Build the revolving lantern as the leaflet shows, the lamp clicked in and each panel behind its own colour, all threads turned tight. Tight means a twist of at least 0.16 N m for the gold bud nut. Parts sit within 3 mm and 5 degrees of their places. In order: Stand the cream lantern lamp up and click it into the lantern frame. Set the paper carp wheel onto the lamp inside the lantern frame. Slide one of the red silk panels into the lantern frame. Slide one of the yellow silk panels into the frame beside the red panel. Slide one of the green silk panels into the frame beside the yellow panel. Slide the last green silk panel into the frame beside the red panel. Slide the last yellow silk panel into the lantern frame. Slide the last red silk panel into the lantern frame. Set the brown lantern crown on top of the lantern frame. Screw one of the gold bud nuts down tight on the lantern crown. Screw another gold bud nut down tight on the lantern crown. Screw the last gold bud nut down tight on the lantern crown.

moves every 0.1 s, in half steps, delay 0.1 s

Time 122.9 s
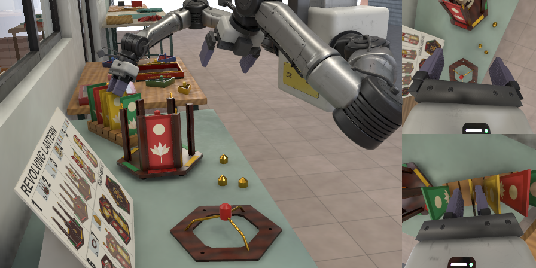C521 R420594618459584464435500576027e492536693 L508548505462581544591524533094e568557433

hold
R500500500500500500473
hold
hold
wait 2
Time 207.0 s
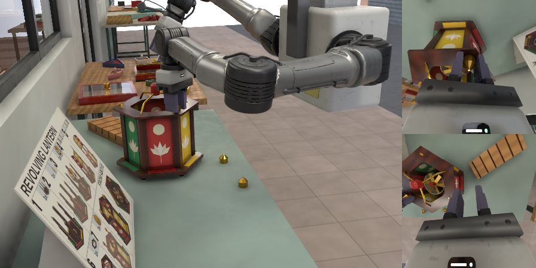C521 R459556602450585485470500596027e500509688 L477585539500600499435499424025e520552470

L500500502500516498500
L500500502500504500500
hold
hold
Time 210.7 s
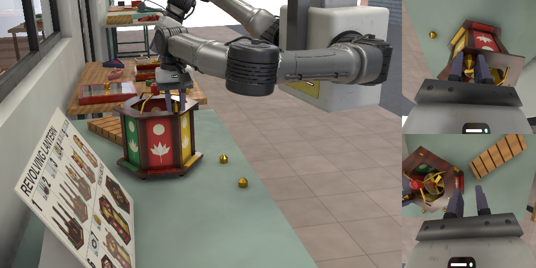C521 R459556602450585485470500595027e500509688 L477585539500600500401500485025e521544470

hold
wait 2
L500500500500548500500
L500500500500596500500
L500500500500614500500
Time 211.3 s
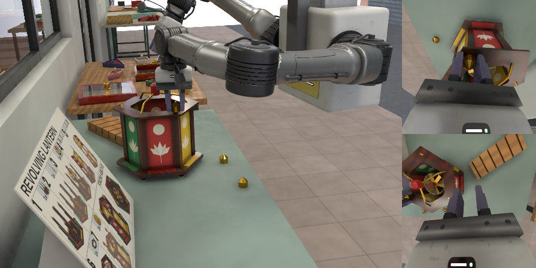C521 R459556602450585485470500596027e500509688 L477585539500600500400500509025e521544470

L500500500500616500500
L500500500502618500500
L500500500502618500500
L500500500500616500500
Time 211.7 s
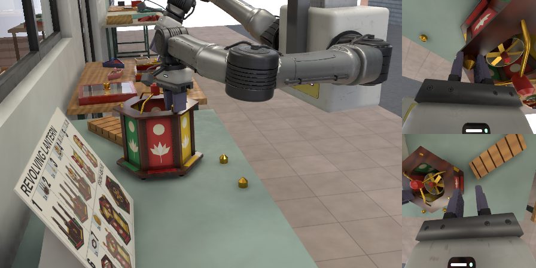C521 R459556602450585485470500596027e500509688 L477585539500600500443500582025e520546470

L500500500500616500500
L500500500500616500500
L500500500500616500500e500500500
L500500500500616500500
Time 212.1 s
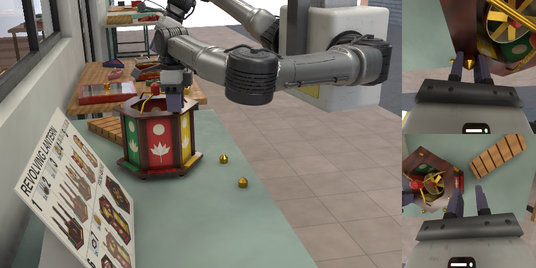C521 R459556602450585485470500596027e500509688 L477585539500600500526500596025e520548470

L500500500500616500500
L500500500500616500500
L500500500500616498500
L500500500500616498500
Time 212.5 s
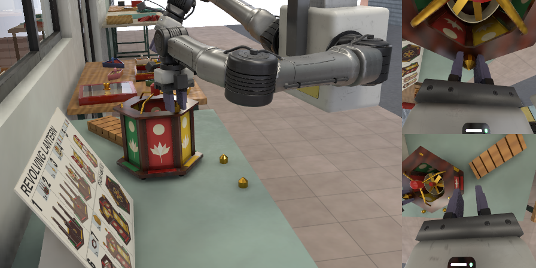C521 R459556602450585485470500596027e500509688 L477585539500600500591500542025e520548470

L500500500502616500500
L500500500502616500500
L500500500500616500500
L500500500500616500500
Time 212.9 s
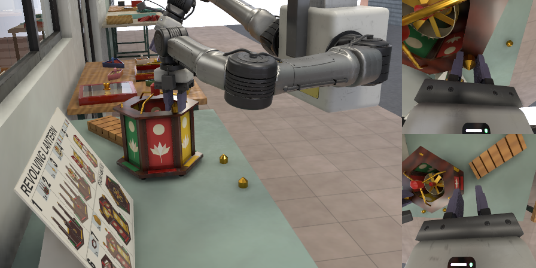C521 R459556602450585485470500596027e500509688 L477585539501600500591499458025e520550470

L500500500500616500500
L500500500500616500500
L500500500500618500500
L500500500500618500500
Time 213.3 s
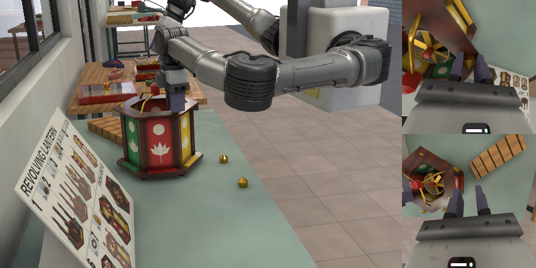C521 R459556602450585485470500596027e500509688 L477585539500600499526499403025e520551470

L500500500500616498500
L500500500500616498500
L500500500500610500510e500498500
L500500500502578500508
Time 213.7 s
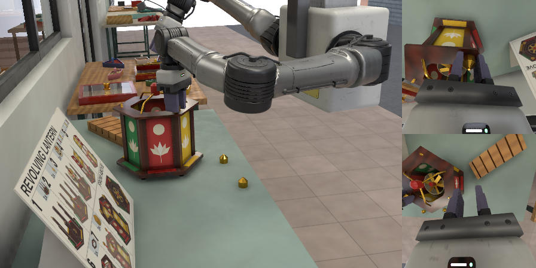C521 R459556602450585485470500596027e500509688 L477585539500600499443499418025e520552471

L500500500500542500500
L500500500500516500500
L500500500500504500500
hold
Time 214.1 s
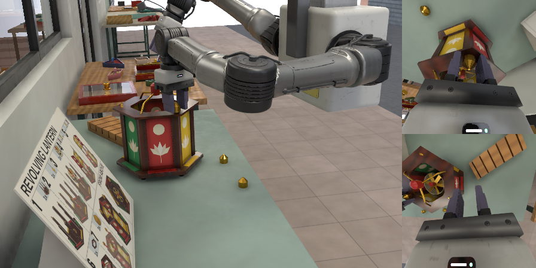C521 R459556602450585485470500596027e499509688 L477585539500600500422500438033e520552470

hold
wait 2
L500500500500452500500
L500500500500404500500
L500500500500386500500
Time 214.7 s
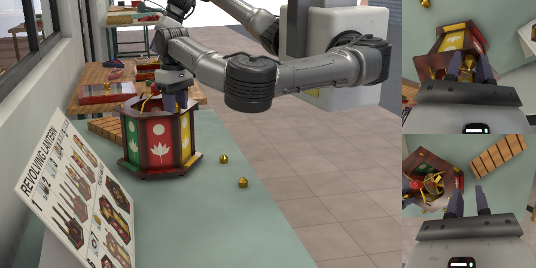C521 R459556602450585485470500596027e499509688 L477585539500600499439500420033e520552470

L500500500500384500500
L500500500500384500500
L500500500500384500500e500492500
L500500500500384500500
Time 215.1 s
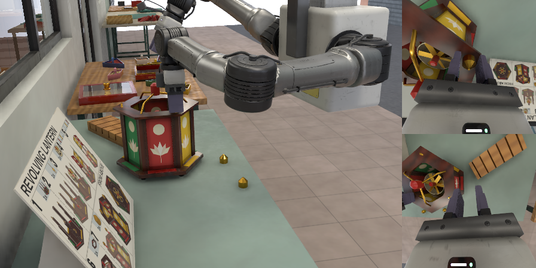C521 R459556602450585485470500596027e499509688 L477585539500600500521499402033e520551470

L500500500500384500500
L500500500500384500500
L500498500500382500500
L500500500500384500500
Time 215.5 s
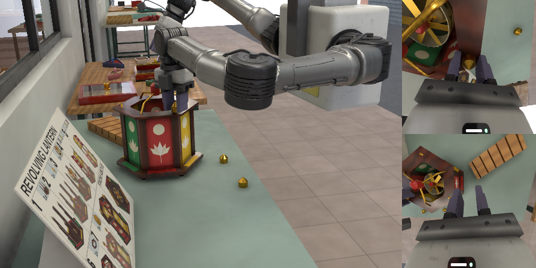C521 R459556602450585485470500596027e499509688 L477585539501600500589499454033e520550470

L500500500500384500500e503492496
L500500500500384500500
L500498500498384500500
L500500500498384500500
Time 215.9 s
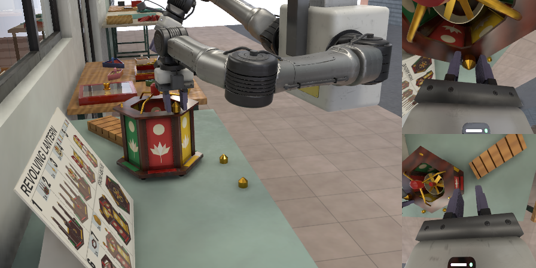C521 R459556602450585485470500596027e499509688 L477585539501600500592499538033e520549470

L500500500500384500500
L500500500500384500500
L500500500500384500500
L500500500500384500500e502486498
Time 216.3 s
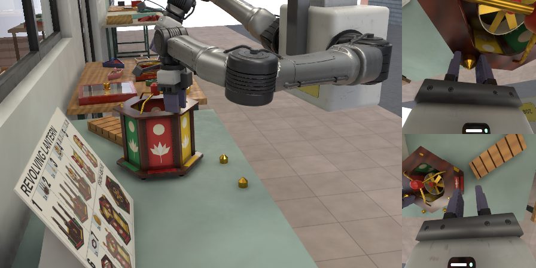C521 R459556602450585485470500596027e499509688 L477585539501600500530499595033e520548470

L500500500500384500500
L500498498498384500500
L500498500498384500500
L500500500500384500500
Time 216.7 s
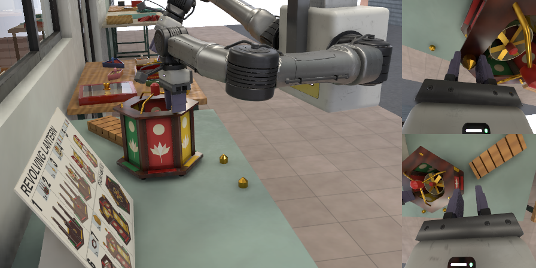C521 R459556602450585485470500595027e500509688 L477585538500600500447500585033e520546470

L500500500500384500500
L500500500498384500500
L500500500498390500488
L500500500500422500500
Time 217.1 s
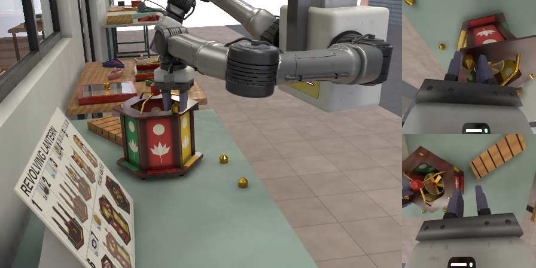C521 R459556602450585485470500596027e500509688 L477585539500600500401500514033e521544470

L500500500500458500500
L500500500500482500500
hold
hold
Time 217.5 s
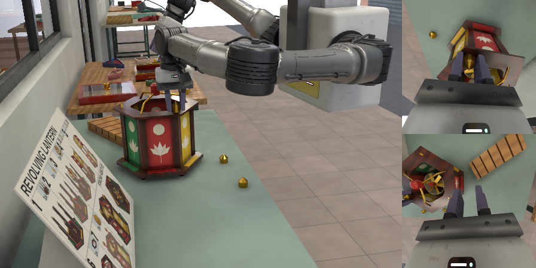C521 R459556602450585485470500596027e500509688 L477585539500600500401500484025e521544470

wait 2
L500500500500550500500
L500500500500598500500
L500500500500614500500
L500500500502616500500
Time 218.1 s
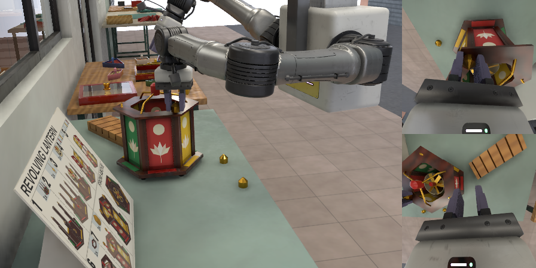C521 R459556602450585485470500596027e500509688 L477585539500600500402500520025e520544470

L500500500502616500500
L500500500500616500500
L500500500500616500500
L500500500500616500500
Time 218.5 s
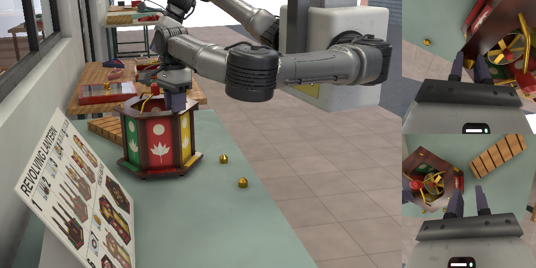C521 R459556602450585485470500596027e500509688 L477585539500600500452500588025e520546470

L500500500500616500500
L500500500502616500500
L500500500502618500500
L500500500500618500500
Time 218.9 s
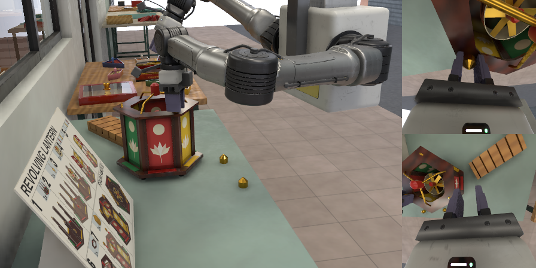C521 R459556602450585485470500596027e500509688 L477585539500600500536500593025e520548470

L500500500500616500500e500498500
L500500500500616498500
L500500500500616498500
L500500500500616500500
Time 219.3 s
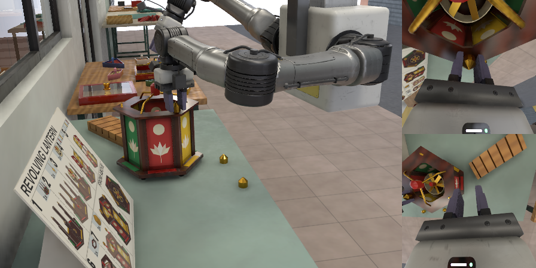C521 R459556602450585485470500596027e499509688 L477585539501600500595499532025e520549470

L500500500500616500500
L500500500500616500500
L500500500502616500500
L500500500502616498500
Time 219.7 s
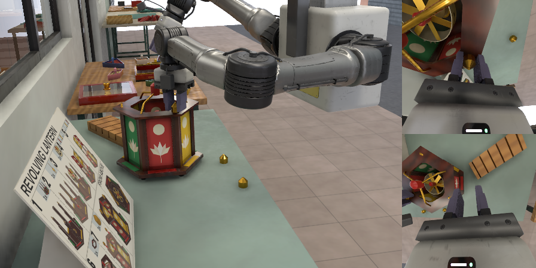C521 R459556602450585485470500596027e499509688 L477585539501600499585499448025e520550470

L500500500500616500500
L500500500500616500500
L500500500500616500500
L500500500500616500500
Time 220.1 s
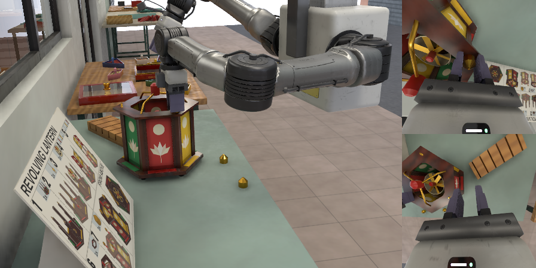C521 R459556602450585485470500596027e499509688 L477585539500600499515499401025e520551470

L500500500500616500500
L500500500500610500510
L500500500500578500508
L500500500500542500500
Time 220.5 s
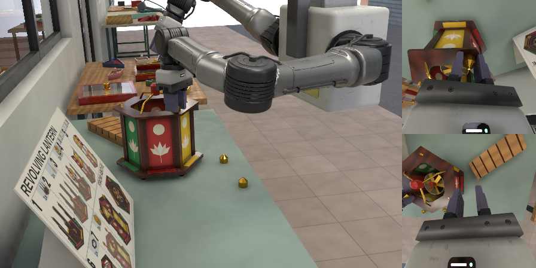C521 R459556602450585485470500596027e499509688 L477585539500600499436499424025e520552470

L500500500500518498500
hold
L500500500500500500500
hold
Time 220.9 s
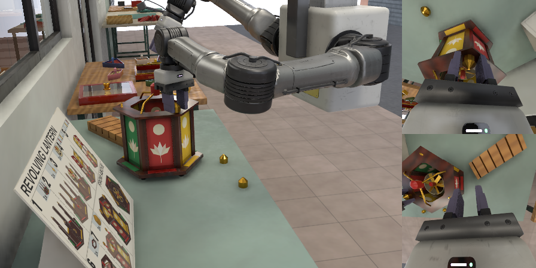C521 R459556602450585485470500596027e499509688 L477585539500600499422500438033e520552471

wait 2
L500500500500452500500
L500500502500402500500
L500500500500384500500
L500500500500384500500e500492500
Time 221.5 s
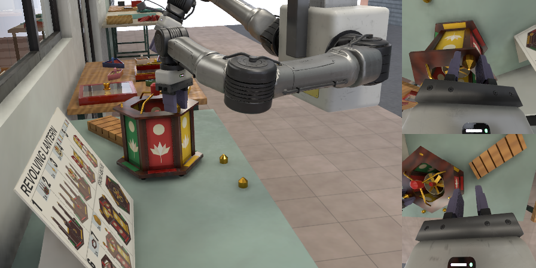C521 R459556602450585485470500596027e499509688 L477585539500600500448500414033e520552471

L500500500500384500500
L500500500498384500500
L500500500498384500500
L500498500500384500500
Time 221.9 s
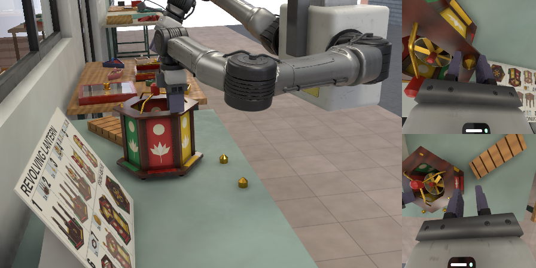C521 R459556602450585485470500596027e499509688 L477585539501600499533499405033e520551470

L500500500500384500500
L500500500500384500500
L500500500500384500500e503492496
L500500500500384500500
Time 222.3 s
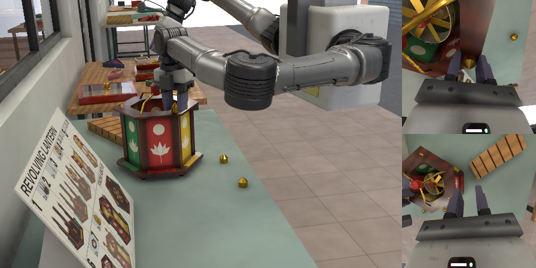C521 R459556602450585485470500596027e499509688 L477585539501600500593499464033e520550470

L500500500498384500500
L500498500498384500500
L500500500500384502500
L500500498500384502500
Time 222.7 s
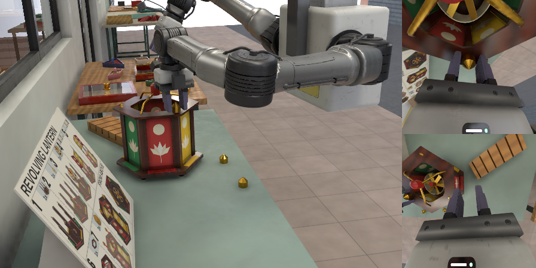C521 R459556602450585485470500596027e499509688 L477585539501600500588499548033e520549470

L500500498500384500500
L500500500500384500500
L500500502500384500500e500488502
L500500500500384500500
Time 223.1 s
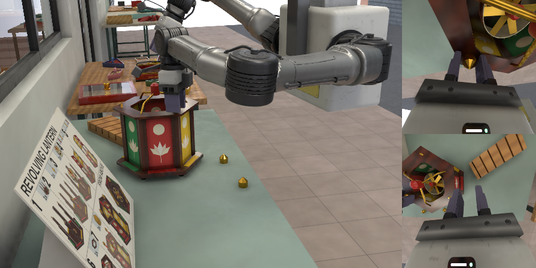C521 R459556602450585485470500596027e499509688 L477585538500600500519500598033e520548470

L500500498500384500500
L500498500498384500500
L500498502498384500500
L500500502500384500500
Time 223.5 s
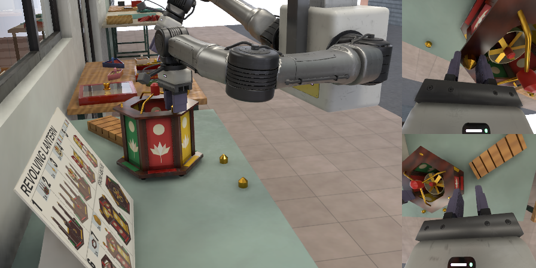C521 R459556602450585485470500595027e499509688 L477585538500600500437500578033e520546470

L500502500500384500500
L500500498500390500485
L500500500500422500500
L500500500500458500500
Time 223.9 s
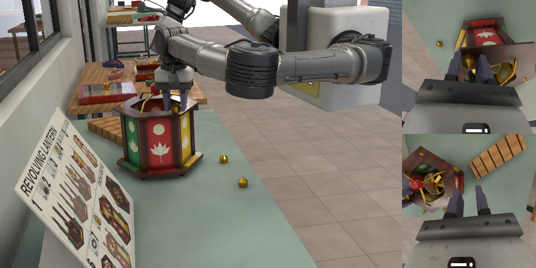C521 R459556602450585485470500596027e499509688 L477585539500600500400500504033e520545470

L500500500500484500500
L500498500500496500500
hold
hold
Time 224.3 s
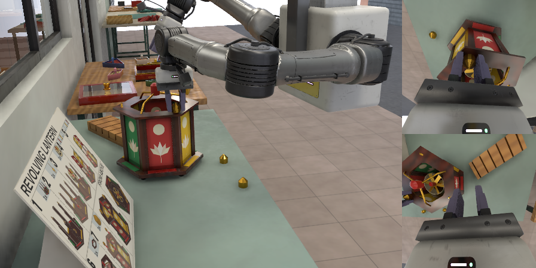C521 R459556602450585485470500596027e499509688 L477585539500600500401500485025e520545470

L500498500500500500504
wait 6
L500498500500544500500
L500500500500586500500e500502500
L500502500500602500500
L500502500500602500500
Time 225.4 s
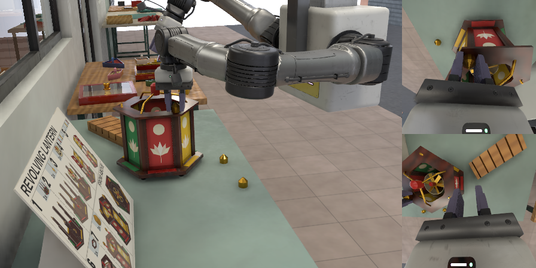C521 R459556602450585485470500596027e499509688 L477585539500600500401500517025e520545470

L500502500500604500500
L500502500500604500500
L500502500500604500500
L500502500500602498500
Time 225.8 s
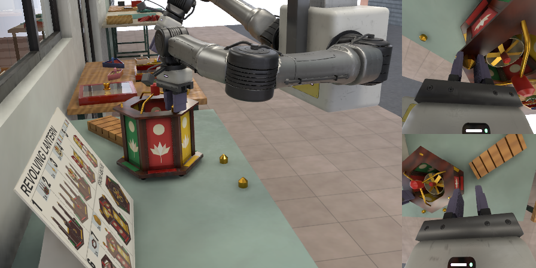C521 R459556602450585485470500596027e500509688 L477585539500600500441500581025e520546470

L500502500500602498500
L500502500502604500500
L500502500502604500500
L500502500500604500500
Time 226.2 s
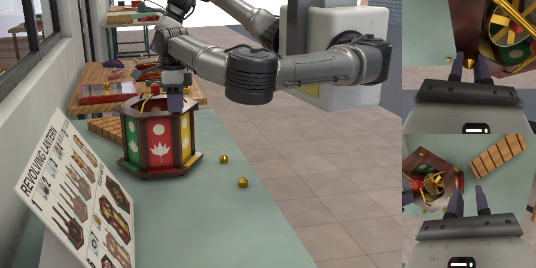C521 R459556602450585485470500596027e499509688 L477585539500600500515500599025e520548470

L500502500500604500500
L500500500500602498500
L500500500500602498500
L500502500502604500500e500500500
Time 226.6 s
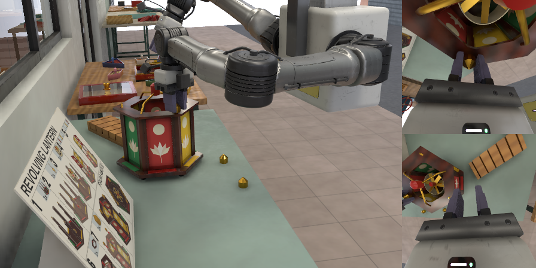C521 R459556602450585485470500596027e499509688 L477585539501600500580500560025e520549470

L500502500502604500500
L500502500500598500500
L500502500500574500500
L500500500500548500500
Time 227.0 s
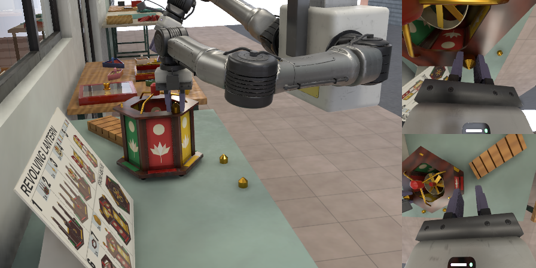C521 R459556602450585485470500596027e499509688 L477585539501600500599499489025e520549470

L500500500500534500500
L500500500500530500500
L500500500500524500500
L500500500500516500500
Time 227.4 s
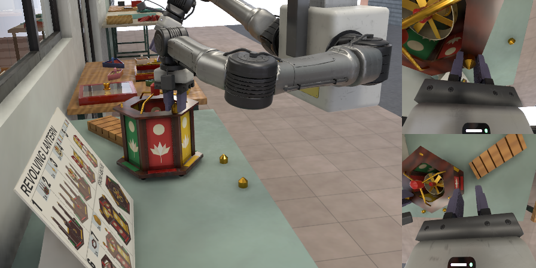C521 R459556602450585485470500596027e499509688 L477585539500600500592500460025e520550470

L500500500500512500500
L500500500500500500500
hold
hold
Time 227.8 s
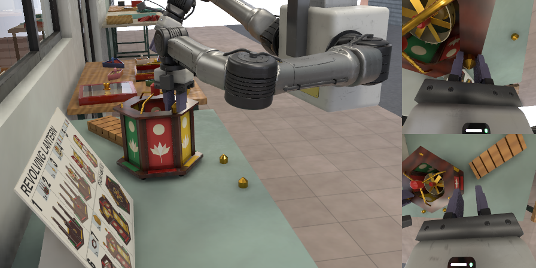C521 R459556602450585485470500596027e499509688 L477585539500600500589500454025e520550470

hold
hold
L500502500500516500500
L500504500500534500500
L500504500500544500500
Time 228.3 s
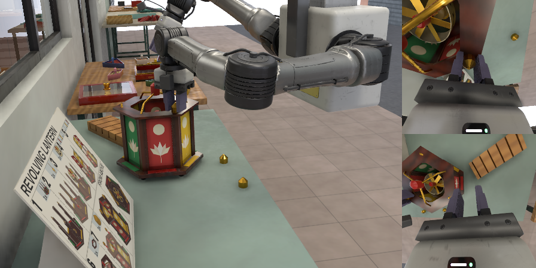C521 R459556602450585485470500596027e499509688 L477585539500600500587500451025e520550470

L500504500500544500500
L500502500500534500500
L500502500500522500500
L500502500500512500500
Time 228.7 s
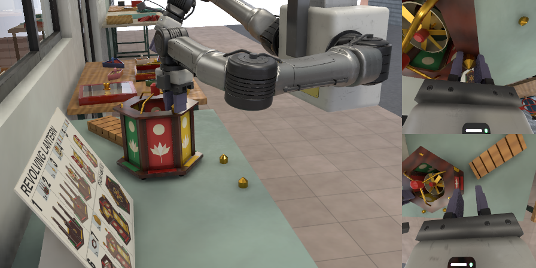C521 R459556602450585485470500596027e499509688 L477585538500600500570500429026e520550470

hold
hold
L500500500500502500518
L500498500
hold
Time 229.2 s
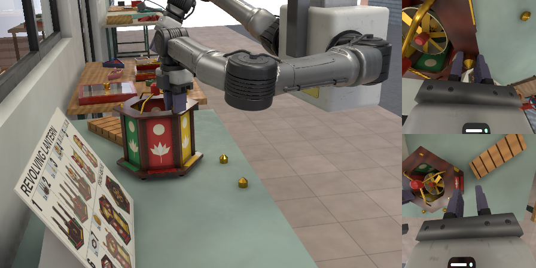C521 R459556602450585485470500596027e499509688 L477585538500600500566500425025e520550470

hold
hold
hold
hold
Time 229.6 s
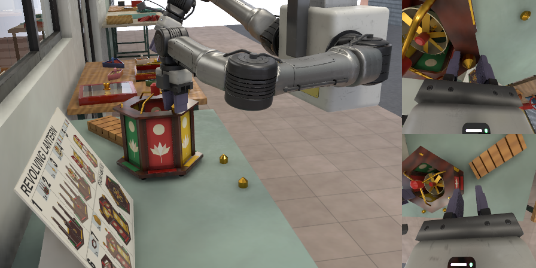C521 R459556602450585485470500596027e499509688 L477585538500600500566500425040e520550470

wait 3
L500502502
hold
L500502500
hold
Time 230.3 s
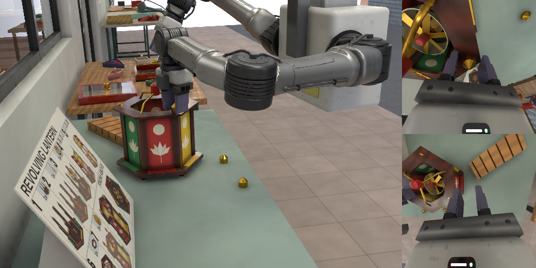C521 R459556602450585485470500596027e499509688 L477585539500600500566500425043e520550470

hold
R501500518500502500500 L500478500
R500500541500506500500 L500454500500498500500
R501500567500516500500 L502430500500486500500e501442506
R502498586500526500500 L504416499500470498500e507420503
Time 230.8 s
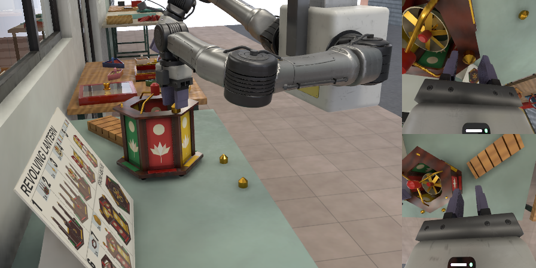C521 R459556606450585486472500596027e501511692 L477580538500600500566500425043e520548470

R503500600500534500500e539556564 L509412496500450500500e512426500
R504500607500536500500e539566562 L518422491500432500500e515444495
R504502598502530500500 L529440485500424500500e521458486
R503500580502522500500 L538458481500424500500e527466477
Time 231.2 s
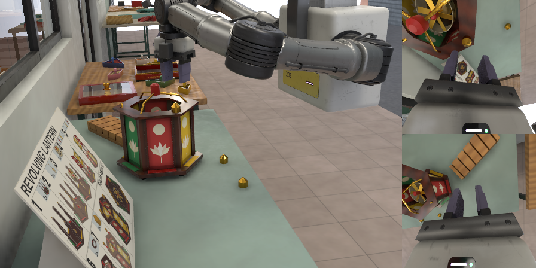C521 R459556627448585497495500600027e510523705 L479563538500600500588500453043e522533470

R502500553500514500500 L548484474500424500500e533478466
R500498531 L555502470500424500500e538484458
R499500514 L566526466500424500500
L574544463500424498500
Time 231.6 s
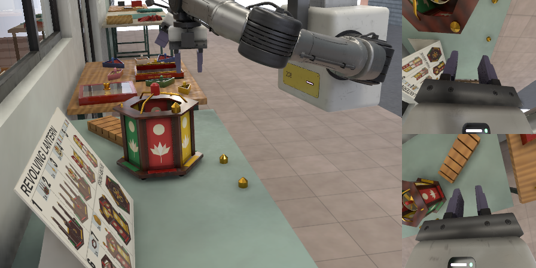C521 R460556639448585503506500600027e516531712 L489558532500600500600500509043e529527463

L579560460500424498500
L579572460500424500500
R500500500 L572580465500424500500
L561586469500424498500
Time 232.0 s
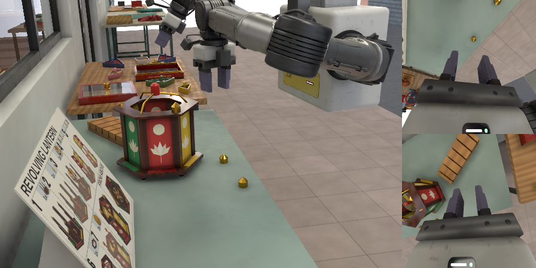C521 R460556640448585503506500600027e516531712 L506570524499600500579500561043e541531451

L550592473500424498500
L541596479500424500500
L532602484500422500500
L523604488500426500500
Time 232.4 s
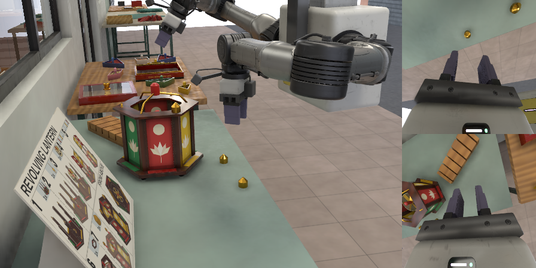C521 R460556640448585503506500600027e516531712 L517590518500600500533500594043e549541443

L513598494500438500500
L507586497500454500500
L502562498500474500500
L500538500
